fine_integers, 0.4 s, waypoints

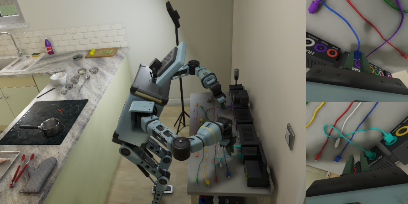R 568 -313 85, 19 -9 -98, 60 79 5, 18. L 566 189 72, 31 13 -94, -37 93 1, 19. Base. Camera 412 -1521 1239, -19 83 -53, 98 14 -13
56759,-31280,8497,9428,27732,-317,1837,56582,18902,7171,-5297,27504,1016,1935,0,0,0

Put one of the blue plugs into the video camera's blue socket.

52912,-32835,8189,17238,24150,-228,1837,59434,20338,5477,-17,27864,58,0,39,-1,8
